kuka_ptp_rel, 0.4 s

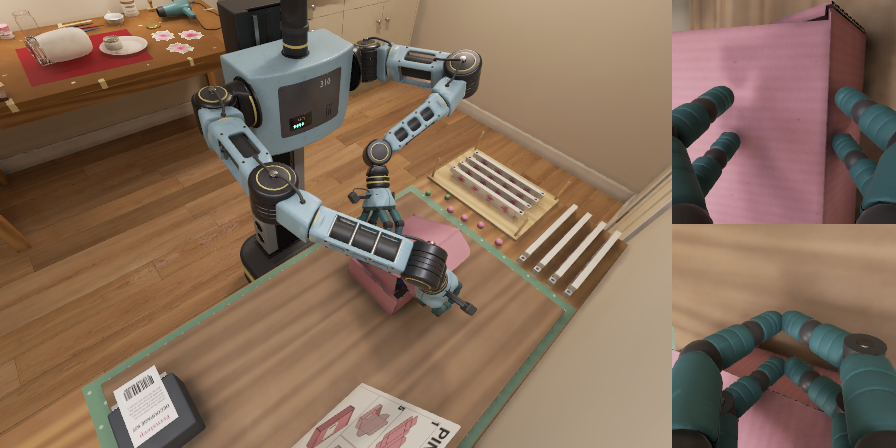R joints 86 12 -91 41 -70 65 -70, 662 -46 114, 16 47 -87, 9 -89 -46, 0, tips 19 -8 131, 19 5 131, -19 7 130, -19 -6 131. L joints 102 24 -118 124 -148 55 -62, 458 -39 109, 62 -41 -68, -74 0 -67, 66, tips 19 41 131, 19 -41 131, -19 -41 131, -19 44 131. Torso joints 619. Base. Camera 741 -486 782, -45 45 -77, 65 76 6

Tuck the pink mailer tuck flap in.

R: PTP_REL {A1 -0.71, A2 0.66, A3 0.22, A4 1.11, A5 1.84, A6 4.33, A7 2.28}
R: SET_thumb({thumb_x 0.0, thumb_y -0.9, thumb_z 0.0})
R: SET_index({index_x 0.0, index_y 0.9, index_z -0.2})
R: SET_middle({middle_x 0.0, middle_y 1.1, middle_z -0.5})
L: PTP_REL {A1 -0.02, A2 0.00, A3 0.00, A4 -0.06, A5 0.01, A6 -0.04, A7 -0.03}
L: GRIP(65.8)
L: SET_ring({ring_x 0.0, ring_y -2.9, ring_z -0.2})
